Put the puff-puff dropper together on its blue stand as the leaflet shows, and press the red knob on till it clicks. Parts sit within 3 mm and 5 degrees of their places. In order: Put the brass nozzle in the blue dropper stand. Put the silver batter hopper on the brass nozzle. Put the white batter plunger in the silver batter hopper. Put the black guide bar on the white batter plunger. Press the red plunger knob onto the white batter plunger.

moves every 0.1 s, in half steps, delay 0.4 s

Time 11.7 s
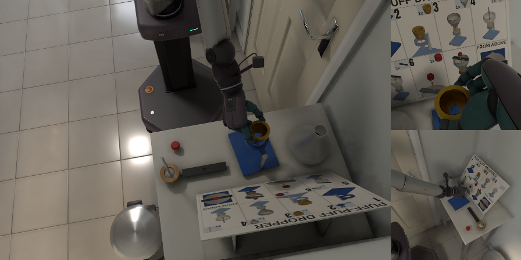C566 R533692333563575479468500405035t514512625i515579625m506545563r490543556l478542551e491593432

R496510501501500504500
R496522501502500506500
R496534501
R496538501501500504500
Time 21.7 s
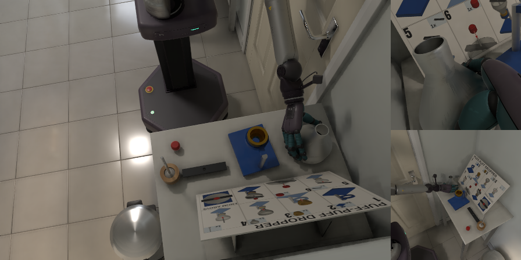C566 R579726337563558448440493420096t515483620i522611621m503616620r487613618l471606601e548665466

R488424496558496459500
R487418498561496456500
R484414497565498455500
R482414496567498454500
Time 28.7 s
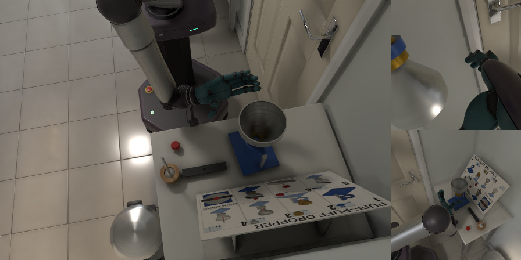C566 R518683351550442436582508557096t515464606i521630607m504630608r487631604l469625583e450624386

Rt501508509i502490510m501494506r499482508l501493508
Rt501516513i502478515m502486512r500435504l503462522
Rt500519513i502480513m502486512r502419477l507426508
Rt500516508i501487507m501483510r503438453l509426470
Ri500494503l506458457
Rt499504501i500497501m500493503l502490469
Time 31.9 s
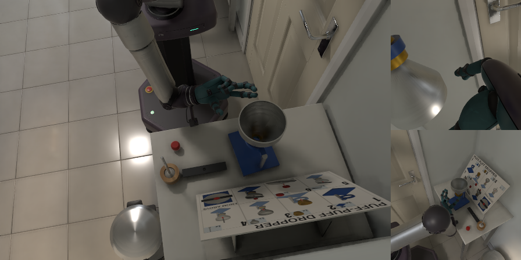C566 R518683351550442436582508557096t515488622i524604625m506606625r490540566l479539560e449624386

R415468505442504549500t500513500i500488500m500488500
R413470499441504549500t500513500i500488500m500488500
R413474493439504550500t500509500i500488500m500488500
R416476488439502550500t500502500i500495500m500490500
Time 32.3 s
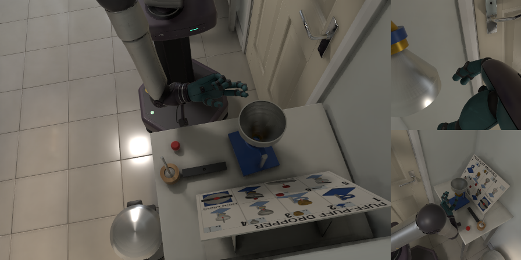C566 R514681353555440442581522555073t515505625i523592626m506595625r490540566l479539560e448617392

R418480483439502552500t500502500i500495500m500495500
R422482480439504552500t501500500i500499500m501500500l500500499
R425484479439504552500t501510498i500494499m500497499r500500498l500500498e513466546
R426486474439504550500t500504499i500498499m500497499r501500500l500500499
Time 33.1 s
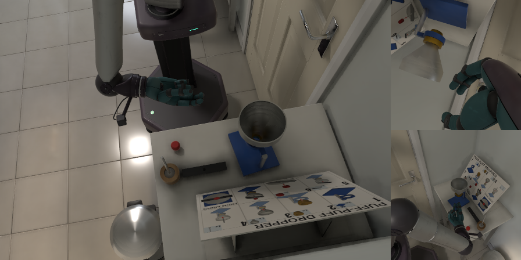C566 R487673352587455479548587511034t515523624i523572625m506572625r490540565l479539559e447599411

R439498461439504552500
R442500458439504552500
R446504457437504553500
R449508456439504552500
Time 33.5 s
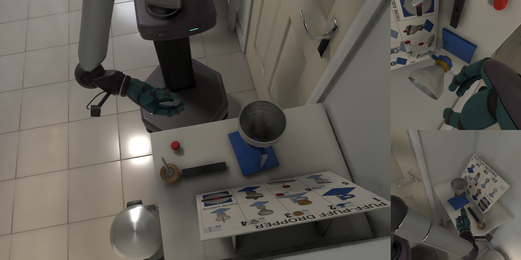C566 R477673347596476489522595478030t515525624i523570625m506570625r490540565l478539559e449596417

R454510452439504552500
R458514449439504552500
R463518447439504550500
R469522445439506550500
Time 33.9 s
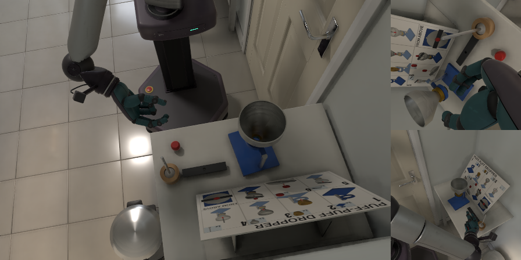C566 R467674340600501491494584447033t515523624i523571626m506571625r490540566l478539560e450594421

R475526443439506550500
R485528444441506549500
R495532447444504546500
R504528461456504538500
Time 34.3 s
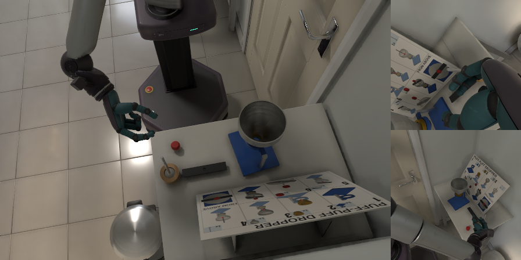C566 R460677332596525485473557422034t515523624i523571626m506571625r490540566l478539560e450593421

R508522474467504528500
R508512487480504517500
hold
hold
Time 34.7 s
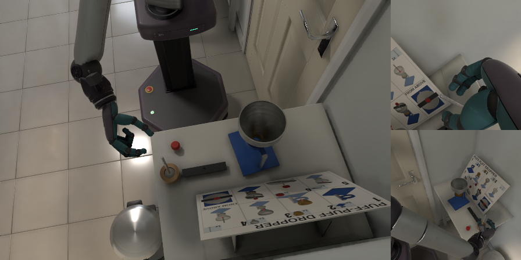C566 R456682322586543472461519410034t515523624i523571626m506571625r490540566l478539560e448595418

hold
hold
hold
hold
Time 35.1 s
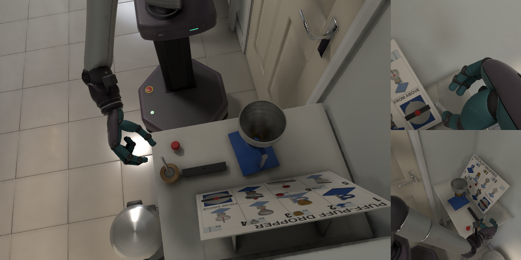C566 R457685318579549464458501409034t515523624i523571626m506571625r490540566l478539560e449596416

hold
R501498504
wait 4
R511506496
R522512490t500504500i500495500m500495500
R534520487i500497499m500498499l501500499
R537522484t500504500i500495500m500496500l501500500
R534520487t500504500i500495500m500495500
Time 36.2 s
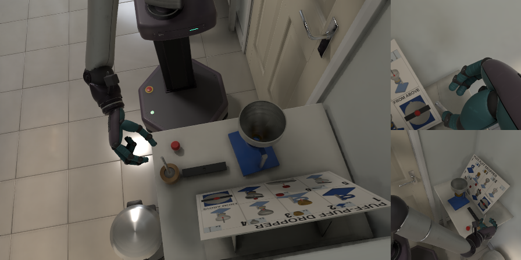C566 R457685318579549463458500409034t515523624i523571626m506571625r490540566l478539560e449596416

R528516489t500504500m500496500
R519512494t499504500i500495500m500495500
R511506496t499504500i500495500m500495500
R506502498t500504500i500495500m500495500
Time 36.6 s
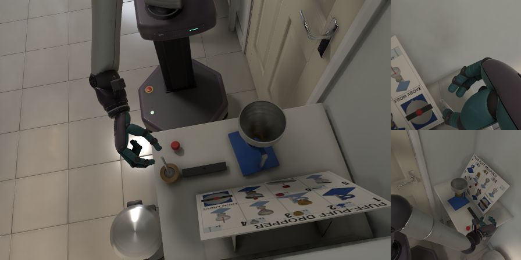C566 R462688316579549463458500409026t515527624i523567625m506568625r490540566l479539559e450598413

Rt500504500i500494500m500495500
Rt500504500i500495500m500495500
Rt500504500i500494500m500495500
Rt500504500i500495500m500495500
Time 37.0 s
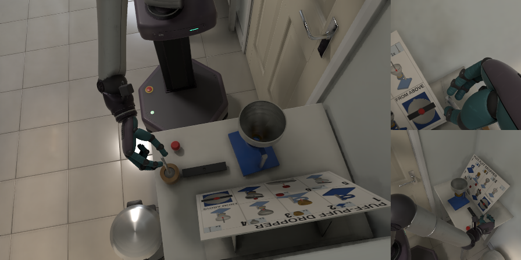C566 R465691314579549463458501409015t515531624i523561626m506561625r490540566l479539560e451599411

Rt500502499i500498499m500499499
Rt501508497i499497498m500498498r500500499l500500499
Rt501513495i499495497m500496497r500500497l500500497
R499486503t501513495m500495497
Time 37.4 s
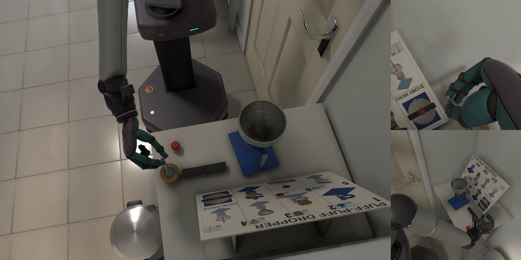C566 R466691314579549463458500409005t515535625i524555626m506556626r490540566l479539560e451599411

R499464503t501512496i498494498m499494497r500500497l501500497
R503430503i498494498r500500497
R511398507l501501498
R525372513r500500497l500500498
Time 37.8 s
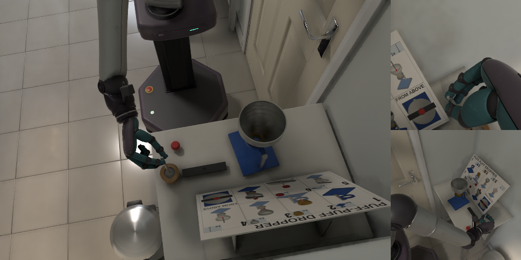C566 R466691314579549463458500409003t515537624i524553625m506555625r490540565l479539558e451599411

R546356518
R567352524r500501497l500500498
R585356528
R597364533497496499500
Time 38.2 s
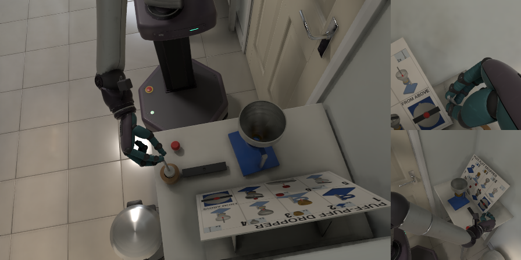C566 R466682314579549463458501409002t515537624i523553625m506555625r490540561l479539555e452595416

R609372537496488499500r499501498l500501499
R618384538493478498500
R627394538491470499500
R633406538493462498500r500502499l500501499
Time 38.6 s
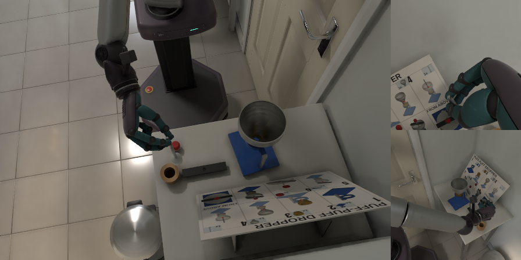C566 R475660317579549463458501409002t515537624i524553625m506555625r490541558l479540553e457588434

R641416537496456499500
R641434537501452502500
R639452536505454503500
R623476533508460504500
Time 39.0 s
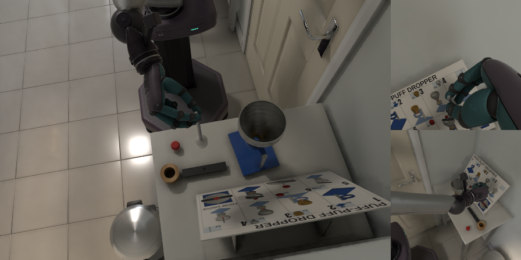C566 R494641323582547469466498406002t515537624i524553625m506555625r490542556l478541552e460585446

R600502528507468502500
R570518521504478501500
R542530513
R522526509
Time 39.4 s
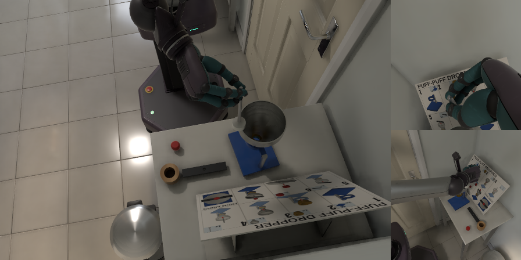C566 R517629329587548490490497401002t515537624i524553625m506555625r490543556l478542551e462585446

hold
hold
hold
hold
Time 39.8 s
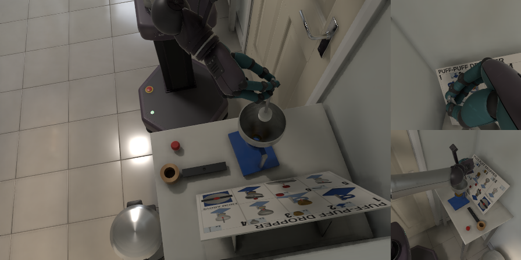C566 R531631333587549504505500400002t515537624i524553625m506555625r490543556l478542551e463586441

hold
hold
R496498501
hold
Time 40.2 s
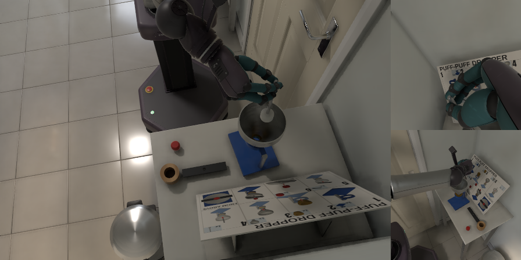C566 R532633333587549505505500400002t515537624i524553625m506555625r490543556l478542551e463586441

hold
R496518501501500502500
R496540501499500504500
R497572503
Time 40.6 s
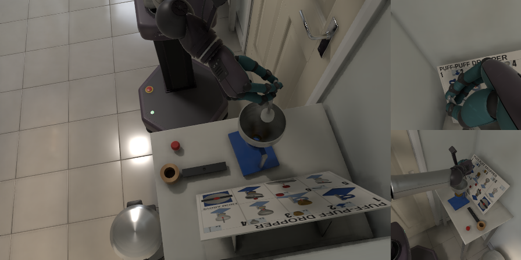C566 R532633333587549505505500400002t515537624i524553625m506555625r490543556l478542551e463586441

R497592503498500507500
R497602503496500508500
R497598503496502508500
R497580503t502511497i498493497m500495498
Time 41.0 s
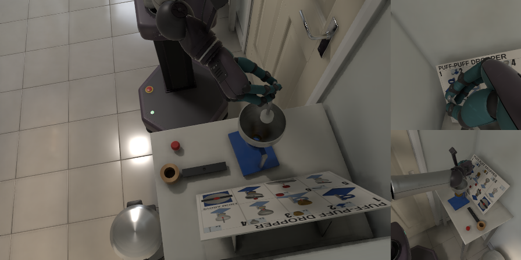C566 R532635333587550505505500400002t515537624i524553625m506555625r490543556l478542551e463586440

R499562503
R499550503
R499546503
R499544503
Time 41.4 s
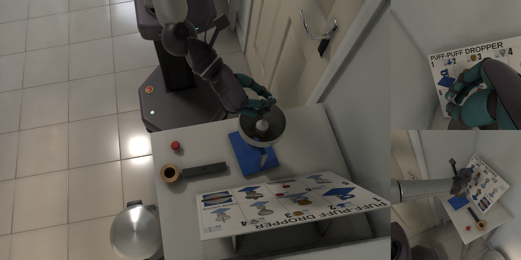C566 R532651333585553504505499400002t515537624i524553625m506555625r490543556l478542551e463587435

R498542501
R498540501
R496536501
R497524503
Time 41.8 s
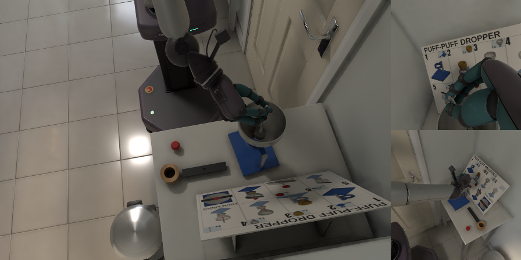C566 R532659333584554503505499400002t515537624i523553625m506555625r490543556l478542551e463589430

hold
hold
R499500503
hold
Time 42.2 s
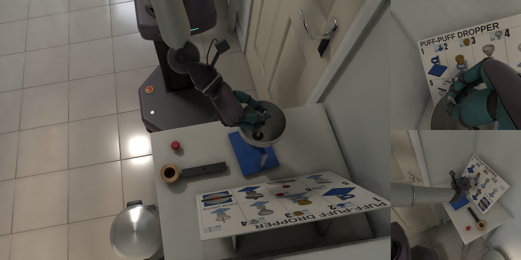C566 R532667333584554503505499400002t515537624i523553625m506555625r490543556l478542551e463590426

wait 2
Rt501509497i499495498m500496498
Rt500503499i500498499m500499499
Rt500499500i500501500m500501500
Rt500497500i500503500m500503500
Rt500495500i500505500m500505500
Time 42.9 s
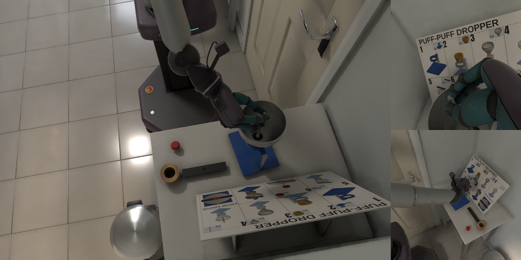C566 R532669333584554503505499400002t515537624i523553625m506555625r490543556l478542551e463591425

Rt500491500i500511500m500509500r500498504l500499504
Rt500494500i500509500l500499503
Rt500497500r500498507l501498506
Rr500500504l501500503
Rr500500504l500500503
Rl500500502
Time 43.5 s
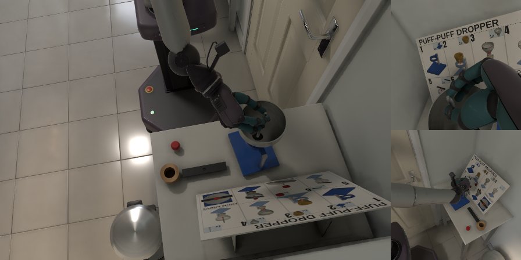C566 R532669333584554503505499400015t515531624i523560625m506561625r490543557l478541552e463591425

Rr500500502
hold
Rr500499501l501500501
Rr500499501
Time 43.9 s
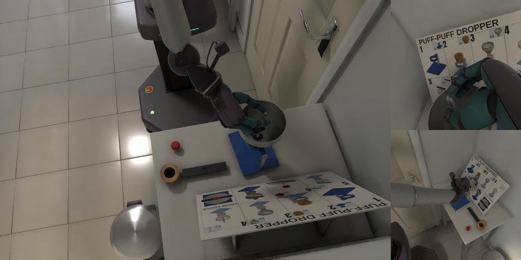C566 R532669333584554503505499400023t515528624i523565625m506565625r490541564l478540557e463591425

R488490502t500489500i501512500m500512500
R470476499
R437470496499498504500i500509500l500499500
R403474486498496513500
R380506475497494524500
R374552464497494530500
R385596458499494534500e492526439
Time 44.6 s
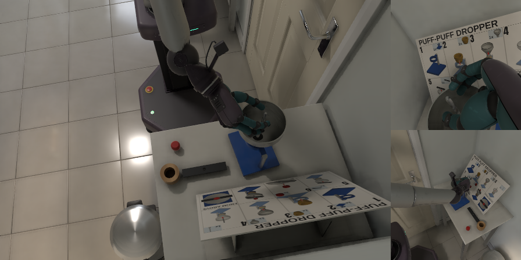C566 R531668333584554503505499400040t515520624i524574625m506574625r490540566l479540559e462590426

R401626455498492537500
R416640456498492537500
R430650460496492539500
R441654463496492537500
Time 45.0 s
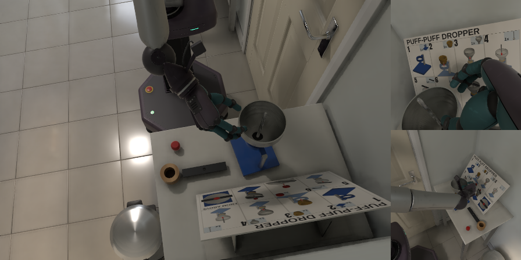C566 R517666331580560504507498400045t515517624i523577625m506577625r490540566l479539559e460590427

R451654466498492537500
R463638472497494530500
R477612482497496524500
R489574491
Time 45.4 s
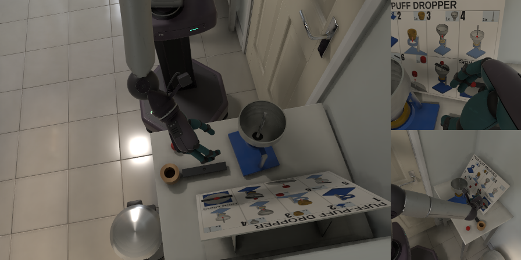C566 R499690322564576507512499401045t515517624i523577625m506577625r490540566l479539559e458596414

R495540497499500509500
hold
hold
hold
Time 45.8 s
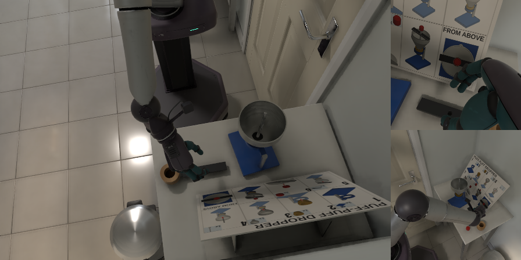C566 R492713317549587508516500401045t515517624i523577625m506577625r490540566l479539559e457606401

hold
hold
hold
hold
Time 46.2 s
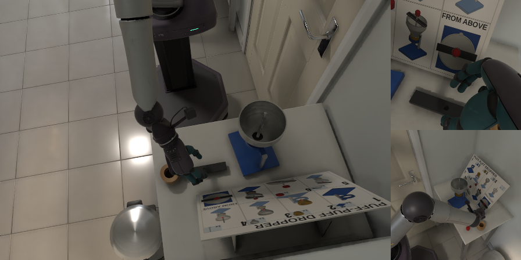C566 R491719317546588508516500401045t515517624i523577625m506577625r490540566l479539559e457608398

R501498502
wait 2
R503512501
R504526501t500501500
R506538500t501506500i500498500m500498500
R506542500t500505500i500496500m500496500e496528474
R505540503i500495500m500496500e497526478
R505534503t500504500i500495500m500496500
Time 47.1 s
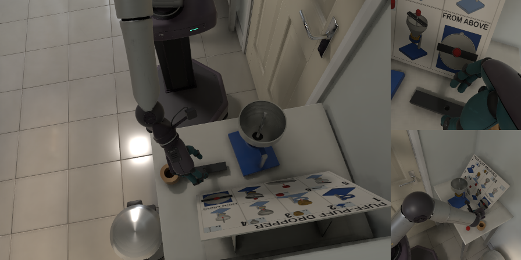C566 R492719317546588508516500401045t515517624i523577625m506577625r490540566l479539559e457609398

R503522501i500496500m500496500
R501512502t500504500i500496500m500496500
R501506502t500504500i500496500m500496500
Rt500504500i500496500m500496500
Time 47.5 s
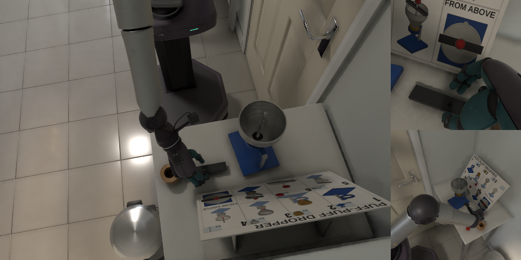C566 R493726317546588508516501401036t515522624i523572625m506573625r490540566l479539559e456612395

Rt500504500i500495500m500496500
Rt500499500i500495500m500496500
Ri500501500m500498500
Rt500506498i500498499
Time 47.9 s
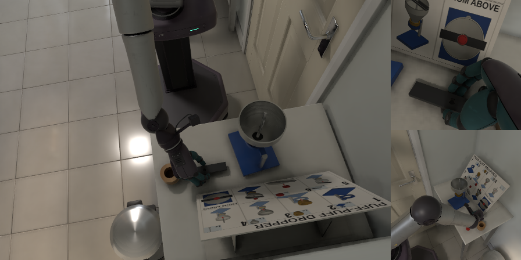C566 R493728317546588508516500401026t515527624i523567625m506568625r490540566l479539559e456614393

Rt501514497i499496499m500498499r500500497l500501498
Rt501517496i499493498m500496498l501500497
Rt501514496m500495498r500500497l501501497
Ri499492498m500494498r500500497l501501497
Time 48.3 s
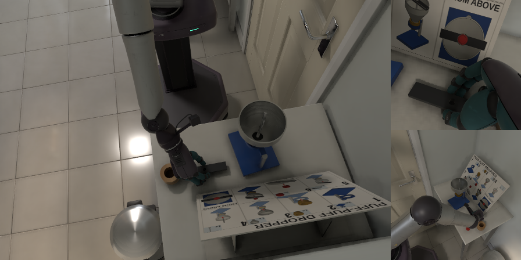C566 R493728316546588508516500401025t515526625i524565626m506565625r490540566l479539559e456614393

Rr500500497
Rt501513497r500500497l500500498
Rr500500497l500500498
R498488501
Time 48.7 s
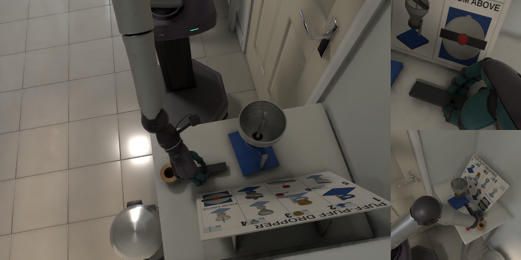C566 R493729317546588508516500401022t515529624i524565625m506566625r490540563l479540556e456615393

R498466501r500501498l500501498
R498432501497500499500
R498392501496498499500
R498362501495498497500r499501499l500501499
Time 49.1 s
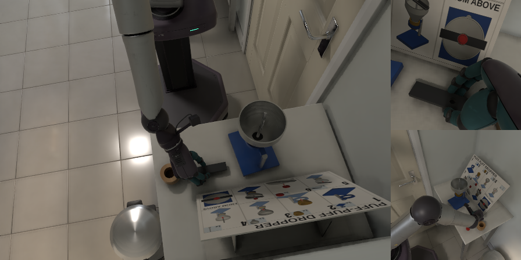C566 R493729317546588508516500401022t515529624i523565625m506566625r490540559l479540553e456615393

R497342499495496497500
R497334499495496497500
R503330501496496499500r500502499
R515330506496494499500
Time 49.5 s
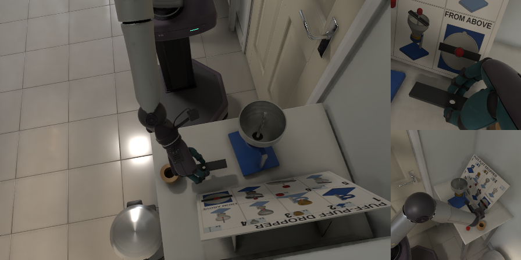C566 R493718316546588507517499401022t515529624i523565625m506566625r490541557l479541552e457610397

R534334512498494501500e536454576
R554344522500492500500e537462572
R578358533501492502500
R599376543503492501500
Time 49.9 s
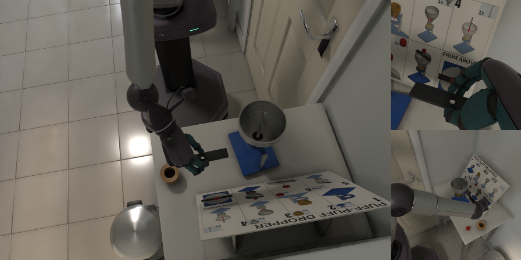C566 R493691316547588505518496402022t515529624i523565625m506566625r490542556l478542551e461599410

R619396553504492501500
R627424559507492502500
R628454561507492502500
R613486555
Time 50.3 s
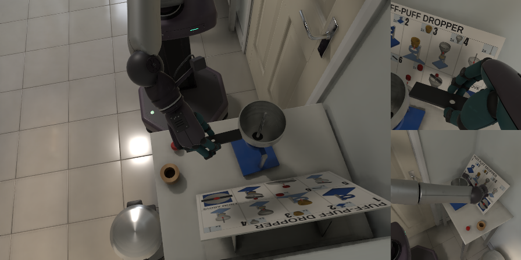C566 R502667319546588507522496403022t515529624i523565625m506566625r490543556l478542551e467592423

R589512544504496501500
R559528531
R534536518502498499500
R516532509t502514496
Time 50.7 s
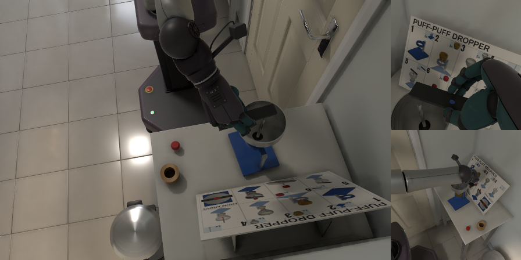C566 R522655328545589512527499404022t515529624i523565625m506566625r490543556l478542551e471589431

hold
R499508504
hold
hold
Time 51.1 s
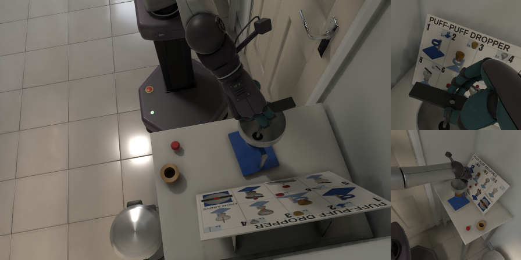C566 R533660333544589514528501404022t515529624i523565625m506566625r490543556l478542551e474589433

hold
hold
hold
R496498501
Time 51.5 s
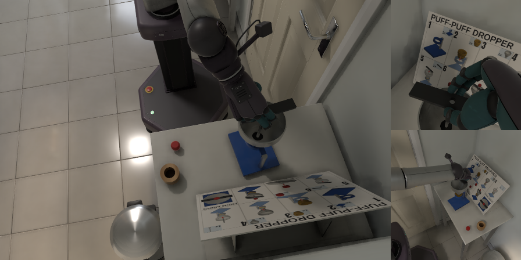C566 R533662333545588514528501404022t515529624i523565625m506566625r490543556l478542551e474589432

hold
R496498499
hold
R496498501
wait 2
R497504503499500498500
R496510506501502497500
R496518506
R496522506
R497526503
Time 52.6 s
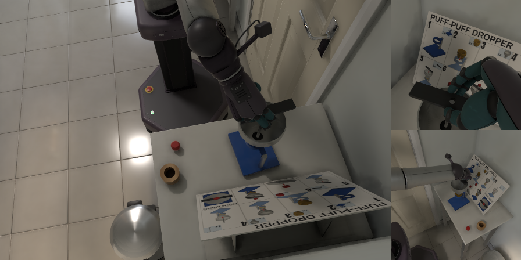C566 R533662333545588514528501404022t515529624i523565625m506566625r490543556l478542551e474589432

R497532503
R498534501
R498538501
R496536501
